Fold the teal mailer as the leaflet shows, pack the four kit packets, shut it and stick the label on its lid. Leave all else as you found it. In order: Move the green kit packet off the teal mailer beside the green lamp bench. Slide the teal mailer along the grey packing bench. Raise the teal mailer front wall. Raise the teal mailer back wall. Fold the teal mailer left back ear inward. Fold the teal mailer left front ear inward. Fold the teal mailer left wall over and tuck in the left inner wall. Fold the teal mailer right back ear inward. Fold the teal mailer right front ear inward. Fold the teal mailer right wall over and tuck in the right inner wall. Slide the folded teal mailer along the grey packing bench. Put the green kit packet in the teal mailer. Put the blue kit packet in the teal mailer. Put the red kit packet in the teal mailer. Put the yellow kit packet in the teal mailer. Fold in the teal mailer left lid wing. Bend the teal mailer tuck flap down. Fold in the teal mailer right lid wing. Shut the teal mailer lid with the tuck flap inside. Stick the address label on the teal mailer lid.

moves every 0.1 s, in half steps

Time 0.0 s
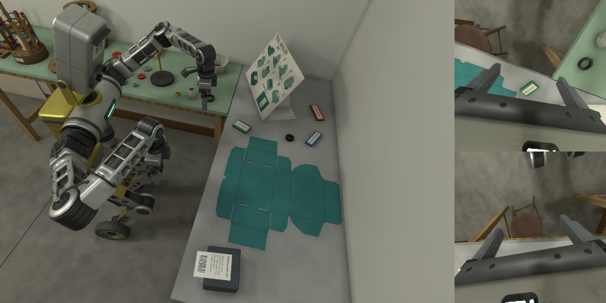C552 R450693376500600500504500600110e413650315 L487679460500600500504500600110e439636513

hold
R514492491498508489500
R534478479493518471500
R547468470489524460500
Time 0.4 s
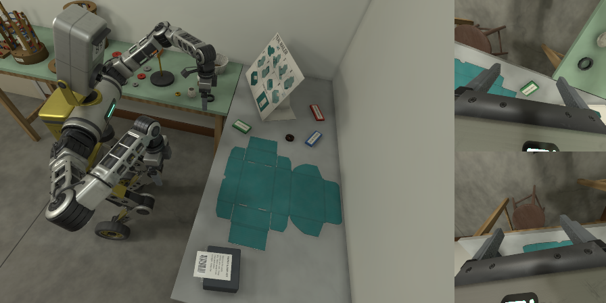C552 R455690372514599496513502599110e411650314 L487679459500600500504500600110e439636513

R549466469489526457500
R549466469490526459500
R551466468490526459500
R548464467489526457500
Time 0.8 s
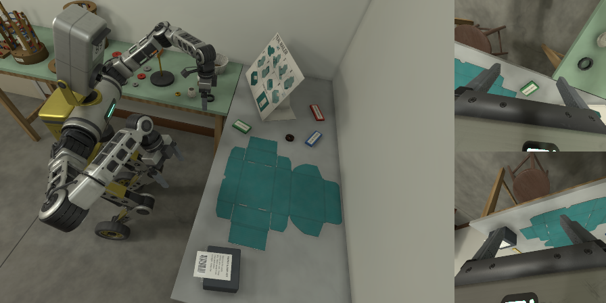C552 R466682365542589483533503594110e409648313 L487679460500600500504500600110e439636513

R548464467489526457500e494490502
R534474476492520469500e498490504
R515488490496508486500e499494503
hold
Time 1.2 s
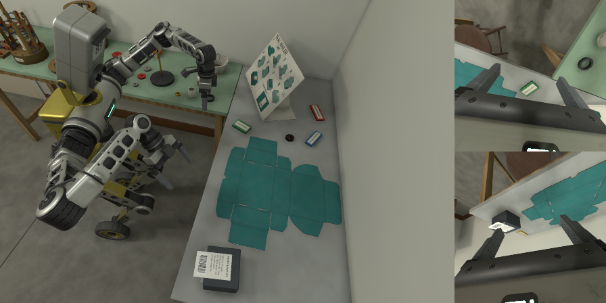C552 R472678361555579473544500590110e408647314 L487679460500600500504500600110e439636513

hold
R498498501 L500498500
R498488501e500488500 L500488500e500488500
R500474500e500472500 L500474500e500472500
R500464500e500464500 L500464500e500464500
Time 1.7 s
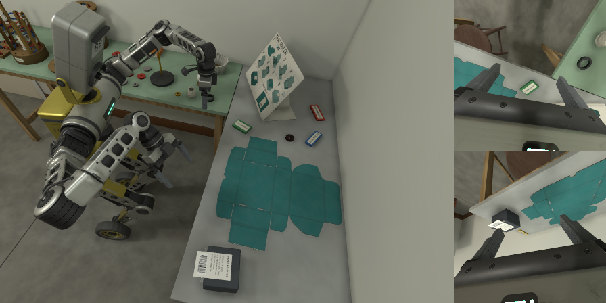C552 R472674361555579473544500590110e408644314 L487676460500600500504500600110e439633513

R500468500e500468500 L500468500e500468500
R500482500e500480500 L500482500e500480500
hold
hold
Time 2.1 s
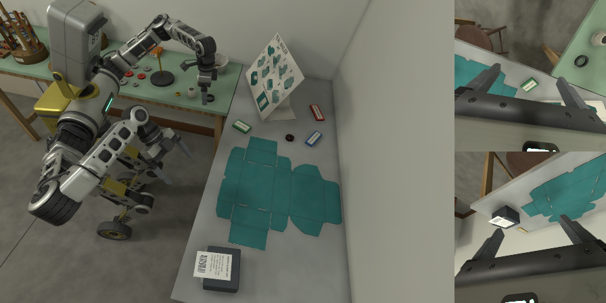C552 R472670361555579473544500590110e408639314 L487672460500600500504500600110e439628513

hold
hold
B500500499
B499500493
B498500482
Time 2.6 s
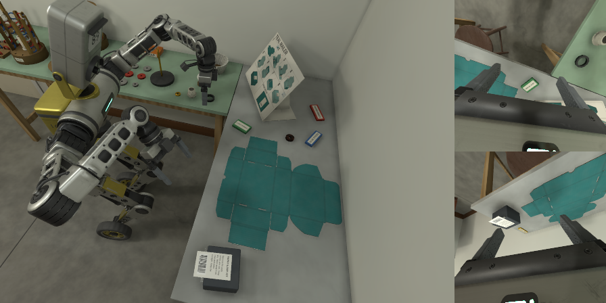C552 R471670361555579472545500589110e407639313 L487672459500600500505500600110e440628512

B497500470
R499500498 L501500497 B496500459
R498500497 B495500449
R498500497500502500500 L499500498 B494500441
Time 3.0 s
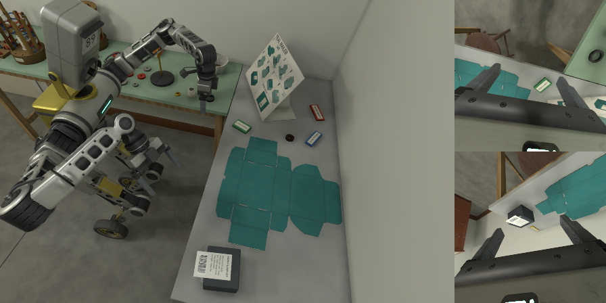C552 R460670348551579466555500583110e390639309 L488672444500600500517500599110e447628503

B494501434
L499500498 B493501429
B493501426
B492500424
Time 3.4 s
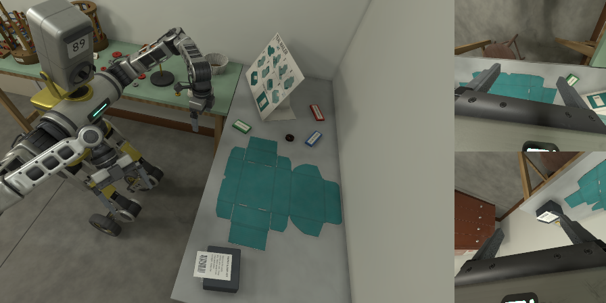C552 R437670331543579456572500569110e361639308 L485672418500600500537500593110e458628484

B492500425
B493500427
B494501432
B494501438
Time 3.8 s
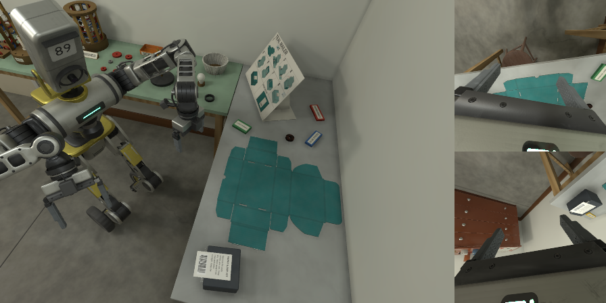C552 R409670318532579447586500551110e330639313 L475672392500600500557500582110e464628462

B494500446
B495500455
L501500502 B497500465
R503500501 B498500476
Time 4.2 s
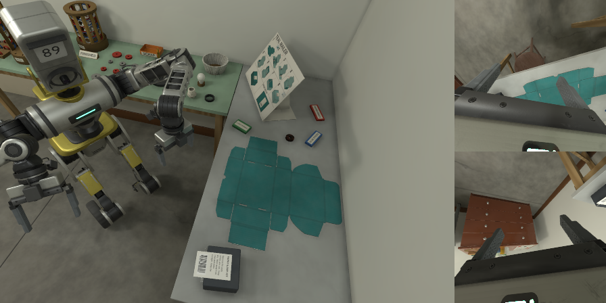C552 R390670313524579443592500538110e311639319 L466672377500600500568500573110e465628449

R503500501 B499500488
R503500501 L501500502 B504500496
B515500497
B530500494
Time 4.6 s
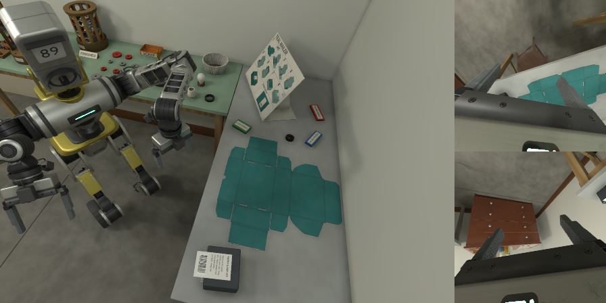C552 R389670311522579442593500536110e310639319 L466672374500600500570500571110e468628445

B543500490
B552499487
B557499486
B558499486
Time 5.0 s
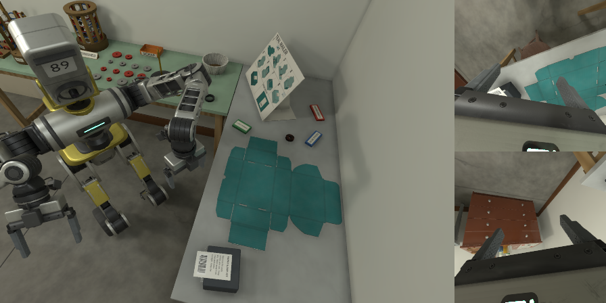C552 R400670294520579442595500532110e321639305 L479672354500600500573500569110e483628425

B555500487
R498500501500498500500 B547500489
B535500492
B522500495
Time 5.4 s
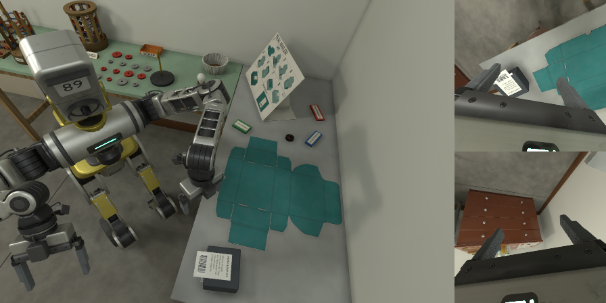C552 R410670278518579441595500530110e331639291 L492672334500600500575500566110e497628406

B508500499
R499498503 B500500508
B498500520
R503498501 B499500533
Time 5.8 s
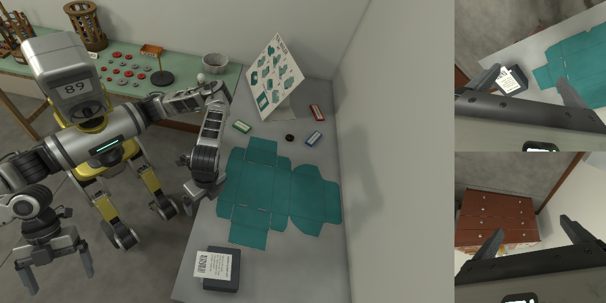C552 R414670277520579442595500532110e335639289 L494672336500600500574500568110e499628407

L503500501 B500500546
B500500556
R501500502 L501500502 B500500564
L501500502 B500499570
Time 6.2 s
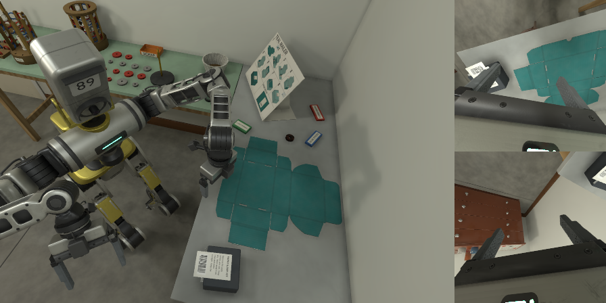C552 R435670283529579446588500547110e355639281 L504672354500600500561500579110e496628425

B500499573
R502500499 B499500573
B499500572
B499500568
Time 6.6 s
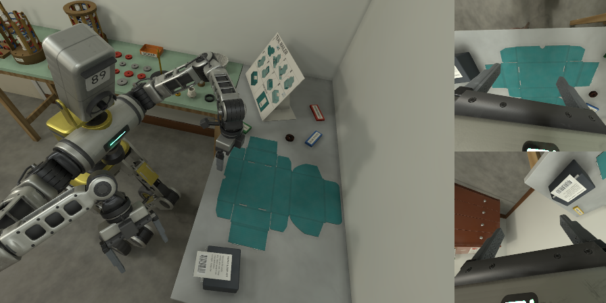C552 R460670296541579454575500566110e383639277 L511672381500600500542500591110e488628449

B500500561
B500500552
R497500499 B500500541
L499500498 B500500529
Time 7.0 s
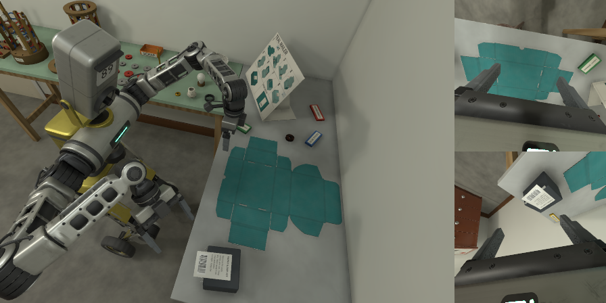C552 R476670309548579461563500577110e403639277 L513672402500600500527500596110e479628464

B500500516
R499500498 L501500497
hold
hold
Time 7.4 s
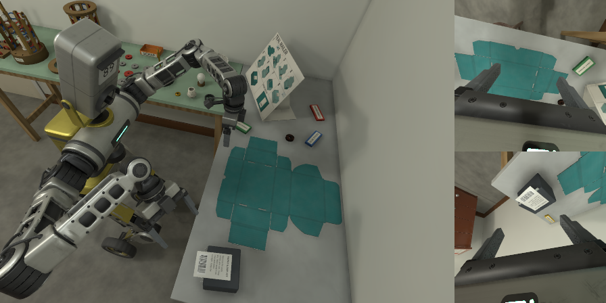C552 R478670312549579462561500579110e406639278 L513672405500600500524500597110e477628466

hold
R536506531523520488460 L507512522500472500460
R573512563547540473460 L513526544500444500460
R587516577553548469460 L518532555500436500477
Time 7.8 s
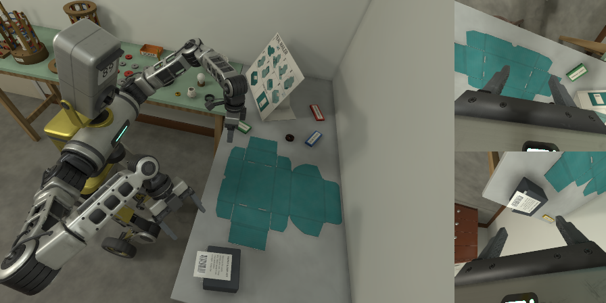C552 R486671318551580469571481568080e413638280 L514675409500600500503500600070e476629470

R586514576553548469480 L516530551500436500500
R588512575555548467500 L515528550500434500500e489504535
R588514575555548467500 L516530551500434500500e488502534
R585516571555548470500 L516530551500436500500
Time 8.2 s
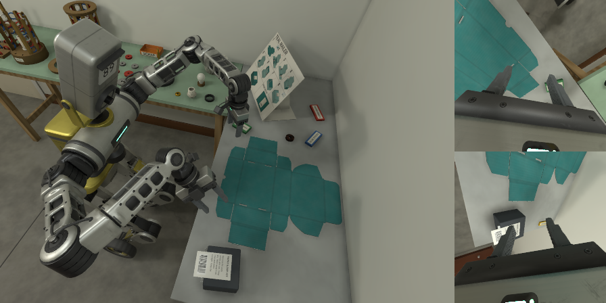C552 R505674335561577480579443523060e428639288 L518681421500600500455500589069e474631478

R584518570556550472500e562514546 L516530551500436500500
R581526567555552475500 L516530551500434500500
R577534565554554477500 L515528550500434500500
R574540560554554480500 L515530550500436500500
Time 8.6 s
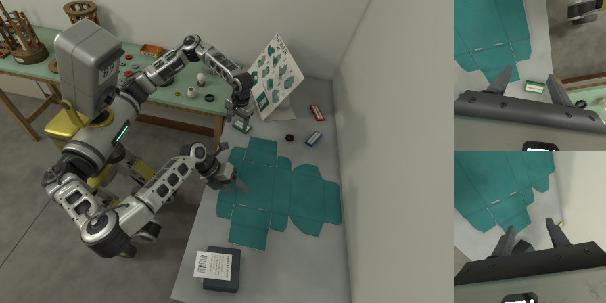C552 R523680349568572485565432466060e443643300 L521688432500600500417500556069e472634485

R570544558554556485500 L516530551500436500500e489504524
R568546559555556486500 L516530551500436500500e491508523
R567548557555556486500 L518528550500436500500e495524527
R569548556554556487500 L516530551500434500500e497526525
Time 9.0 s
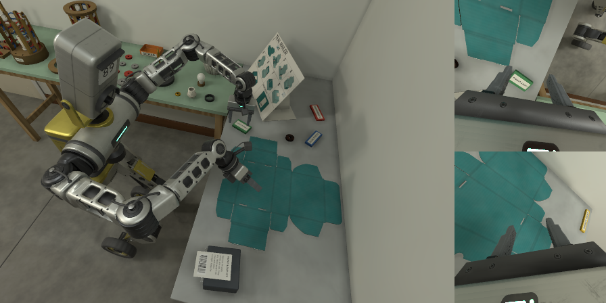C552 R538690362569571485534451420060e454653314 L525695443500600500401500510069e471637491

R569548556554556487500 L516530551500434500500e494522525
R567552557555556486500 L515530550500436500500e496528524
R565562554554552487500 L515530550500436500500e495528522
R550582542541540490500 L516530551502436499500
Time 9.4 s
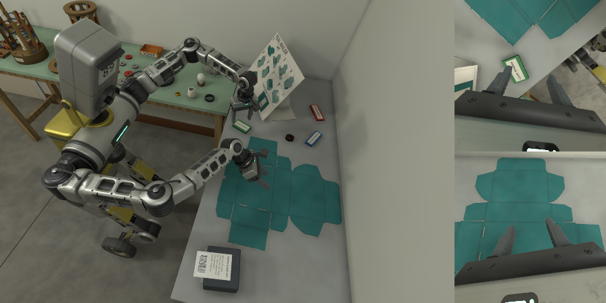C552 R553702374569571486492488401060e462664333 L529701455500600499408500461069e470642496

R530592526526526493500 L516530551502436499500
R515562512512514497500 L515530550500434500500e496524517
L516526547500440500500e498528515
L509516530500464500500e500514507
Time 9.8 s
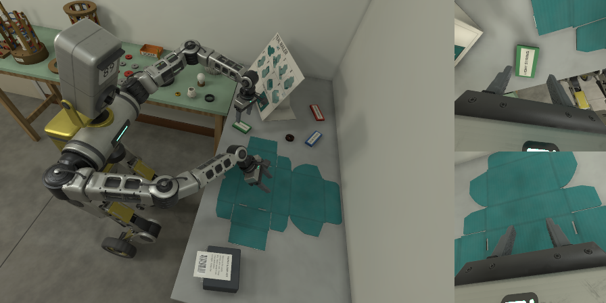C552 R557715378569571486479500402060e462672341 L532708466500600500437500423069e469647500

L503506508500488500500
L500500500
hold
L500504500
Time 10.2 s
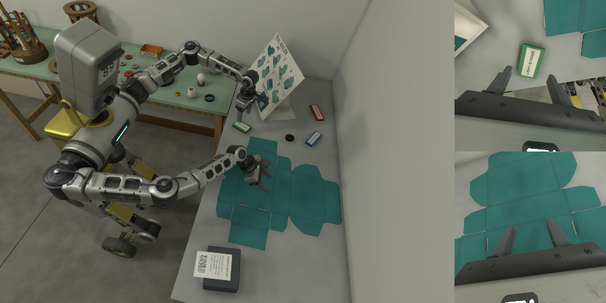C552 R557715377569571486479500402060e462672341 L532709467500600500441500419069e469648500

R500500500 L500530500
L500558500500502500500
L500562500
L500552500
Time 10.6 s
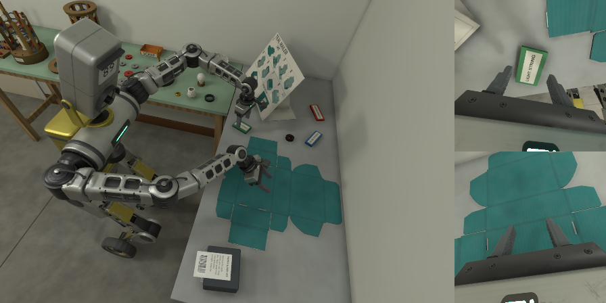C552 R557715377569571485479500402060e462672341 L532718467500600500440500420069e470651500

L500544500
L500536500
L500520500
hold
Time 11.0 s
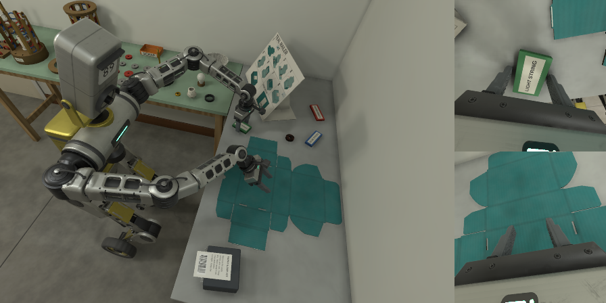C552 R557715377569571485479500402060e462672341 L532726467500600500440500420069e470654500

L500500500
hold
L500500500502500499480
hold
hold
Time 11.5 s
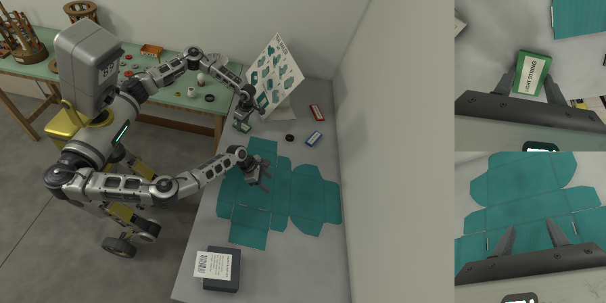C552 R557715377569571486479500402060e462672341 L532726467501600500440501420054e470654500

hold
hold
L500500500500500500494
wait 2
L500470519500498500500
L501446542500492500500
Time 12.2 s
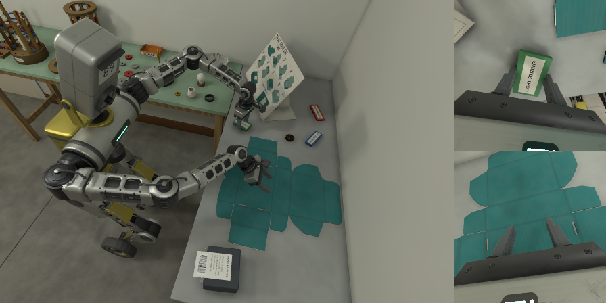C552 R557715377569571486479500402060e462672341 L533722470501600500441501419053e470653501

L501458573498486501500
L504486599498482501500
L503500614500480500500
L502504612503478501500
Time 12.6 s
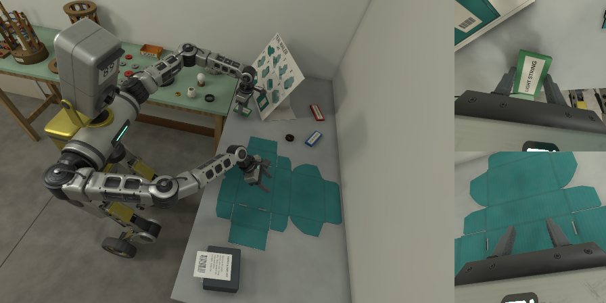C552 R557715377569571486479500402060e462672341 L533718492500600500453500411053e464655507

L502510600503480501500
L501520584500484500500
L501532549
L501536516502498499500
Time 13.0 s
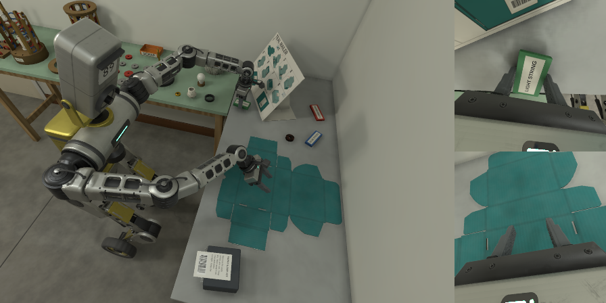C552 R557715377569571486479500402060e462672341 L533724507500600500462500407053e462658509

L501524502
hold
hold
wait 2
L500500500500500500516
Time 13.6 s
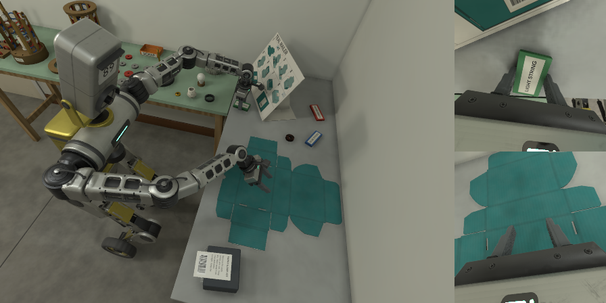C552 R557715377569571485479500402060e462672341 L534726507500600501462501407053e462659509

hold
hold
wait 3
L501492497
L495454489497504499500
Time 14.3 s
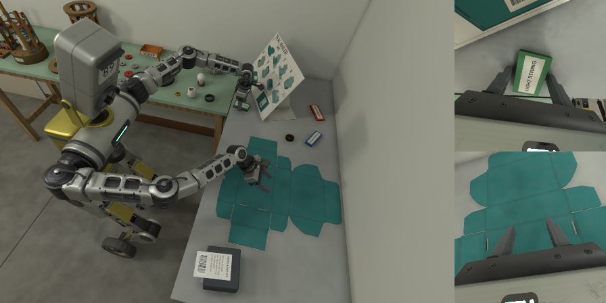C552 R557715377569571486479500402060e462672341 L534725507500600501462501407069e462659509

L489420471496510498500
L475440438491522494500
L462480406486536490500
L456500393484542486500
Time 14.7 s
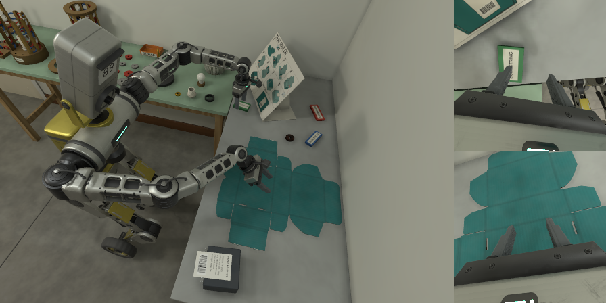C552 R557715377569571486479500402060e462672341 L528714494505600494447497415069e456657514

L453502388484542486500
L453504388486542485500
L453506388485542484500
L453506388485542481500e485500507
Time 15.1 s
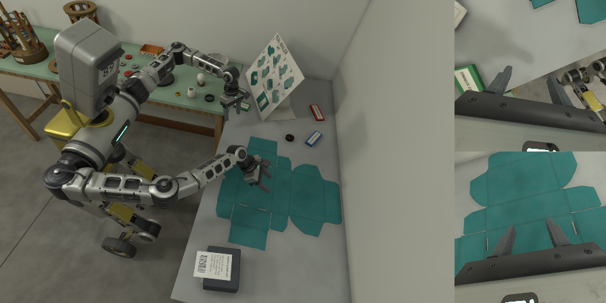C552 R557715377569571486479500402060e462672341 L518714469513597481423497437069e450660518

R500506500 L453504388487542480500e492500505
R503530501 L453502388487540480500e502502499
R504554502499500498500 L453504388489540479500e512496493
R501552502 L454502387489540476500
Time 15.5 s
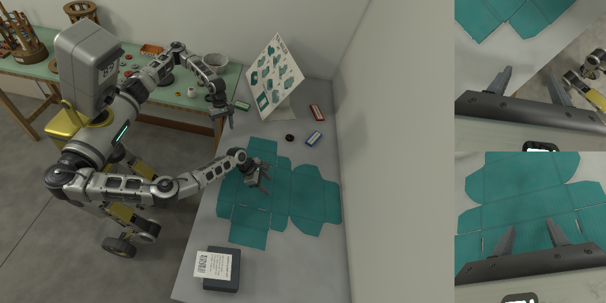C552 R557721378569571485479500402060e462675343 L508715445520593468407507463069e450659518

R500532500 L453502388491538475500
R499514503 L454502390491538475500
R492510503502500506500 L454502390492538472500
R455514507506500532500 L454502390493536471500e557482452
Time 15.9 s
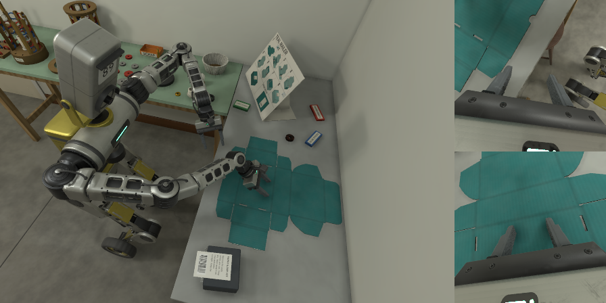C552 R557724378569571485479500402060e462677343 L497715421527585456404526490069e458657512

R413516515512500556500 L454502390493534471500e563480443
R392516524514500567500 L454502390494534468500
R387516524514500571500 L458510396495532470500
R387518527514500571500 L471544424498524478500
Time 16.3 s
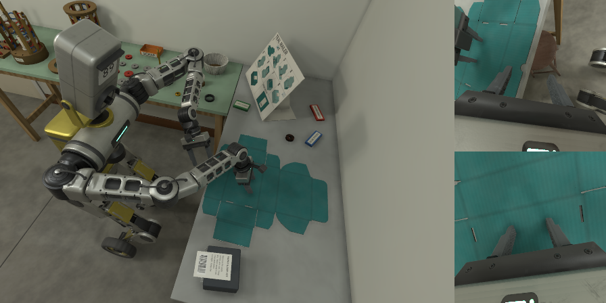C552 R537725382531595493479500402060e462674342 L487716397533576445413547513069e473655497

R395516524513500565500 L481574455499514487500
R432514517509498544500 L493556481498506494500
hold
R489510502
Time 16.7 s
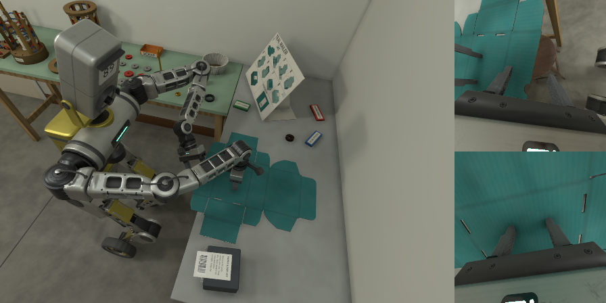C552 R523726385501600500480500402060e462673346 L484726390534574442417553518069e479664490

hold
hold
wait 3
L503502501
hold
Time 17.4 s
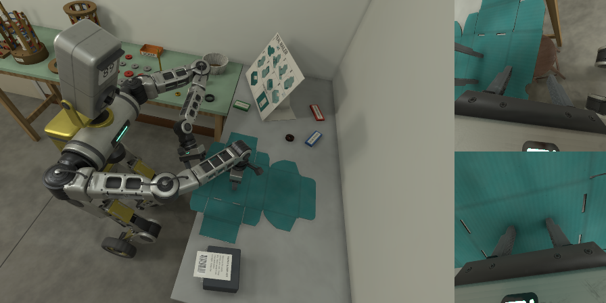C552 R523726385501600500480500402060e462674346 L484726391534574442417553518069e479664490

hold
hold
L526504496500502500487e502488499
L548502491497504499500e501482494
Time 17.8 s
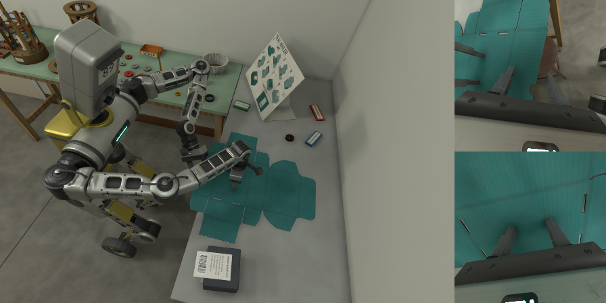C552 R523726385501600500480500402060e462674346 L488727390534574442417553519056e479663490

L541488490e501476497
L523472495e498476497
L523462495
L528464492
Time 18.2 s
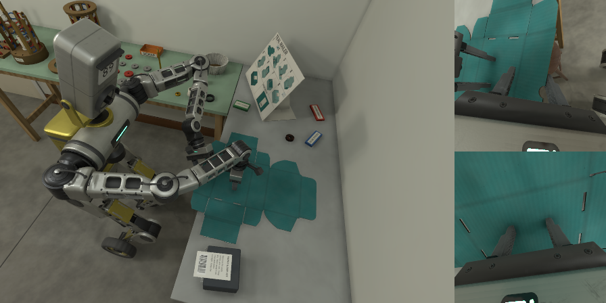C552 R523726385502600500480500402060e462673346 L492721389532574441417552520057e478658490

R497510502499500503500 L535470485
L538478481
L527488487
hold
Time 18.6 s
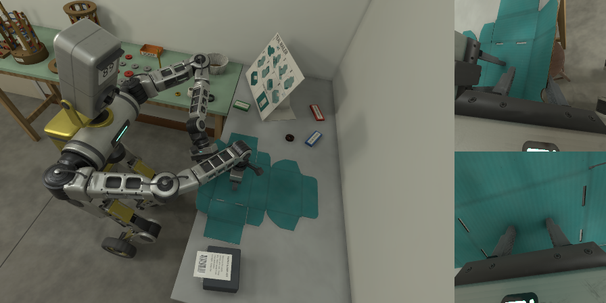C552 R523726385501600500479500402059e462673346 L497718386533574441417553519056e479654487

hold
hold
L506498498502500499460
L506498498502500499460
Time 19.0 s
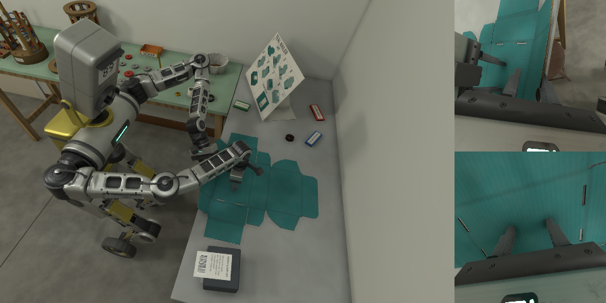C552 R523726385501600500479500402059e462673346 L497718386533574441417553520020e479654487

L507498500499498498465
hold
hold
hold
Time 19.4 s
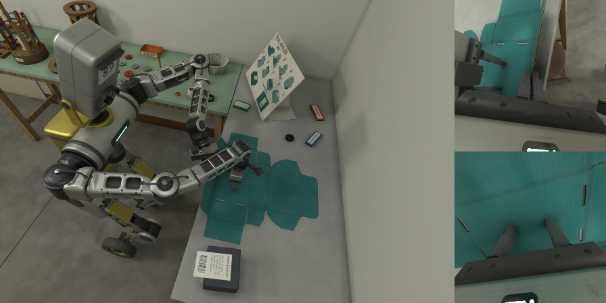C552 R523726385501600500479500402059e462673346 L498718386533573441417553518002e479654487

R497464476501498502480 L503500501502502499500
R496418448505500504500 L501500502
R494394435521504503500 L491502508503502505500
R491396442538506504500 L485502517503502512500
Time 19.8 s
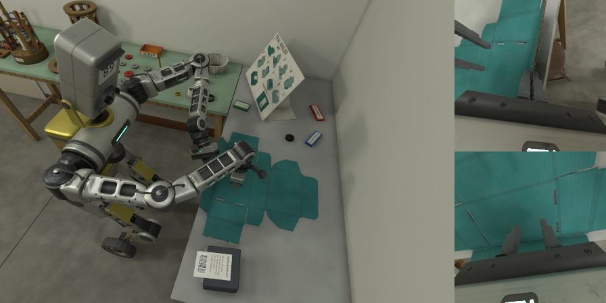C552 R522709374499599511477511403039e462668335 L497717387532574440417552520002e479654488

R486404445552508507500 L483500522506502517500
R483412451562508508500 L480500525506502520500
R483420454565510509500 L479500527506502520500e484474512
R485428457565510509500 L480496529507502522500e484476515
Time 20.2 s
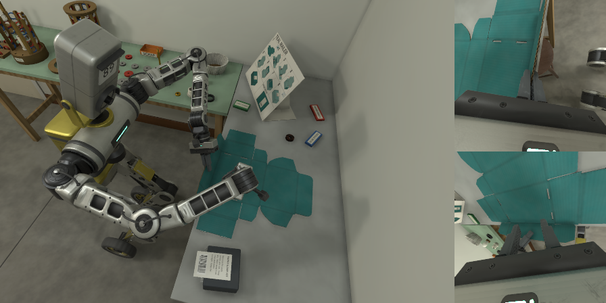C552 R519689364497584554469551420039e457668316 L493717393521579442411540523002e475650492

R485446462565510506500 L482478531509502525500
R489470467566512508500 L482458531509502530500
R489500476565510509500 L482440531507502533500
R492526484565510509500 L482428531504504536500
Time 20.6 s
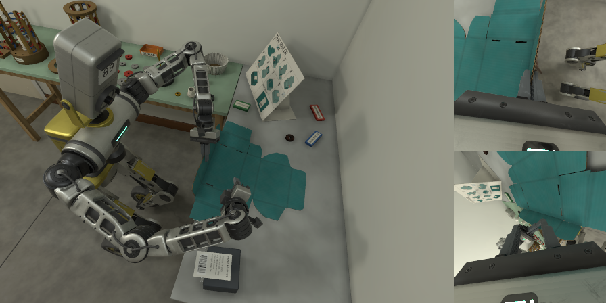C552 R516685357499547588461581456039e449680305 L489706400502584446405518526002e470647497

R495544489566510508500 L481418533499504532500
R495550489561510506500 L479412534493504526500
R497534495536506505500 L483412537490504525500
R499512498513502501500 L486414537488504526500e477498519
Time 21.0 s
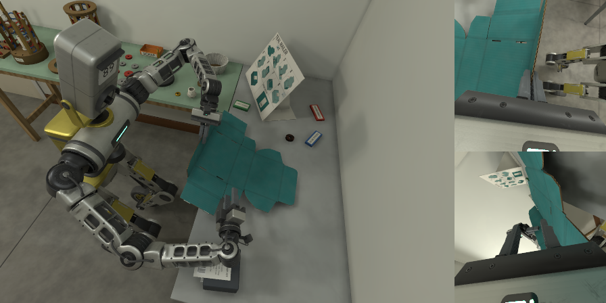C552 R515693355504513599456589490039e442698304 L486687408483580442404501529002e464647504

L488418536490504525500
L490424532491506523500
L492436529490506521500
L492450524493504519500
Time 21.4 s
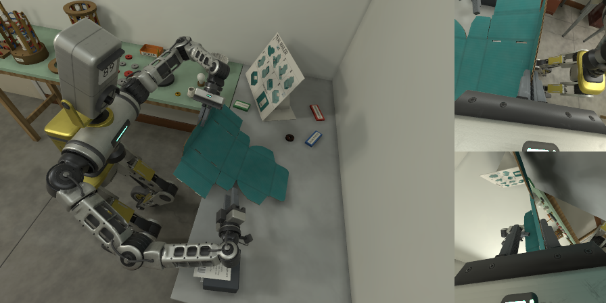C552 R515693355504513599456589490039e442698304 L484671415469571437406489533002e461647508

L495472515496502512500
hold
L500500500
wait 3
L499500498
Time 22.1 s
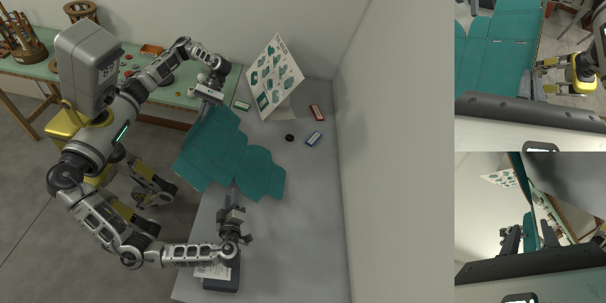C552 R515693355504513599456589490039e442698304 L483669416467570436407486534002e460648508

hold
L499500498
hold
hold
R494512532498504501500
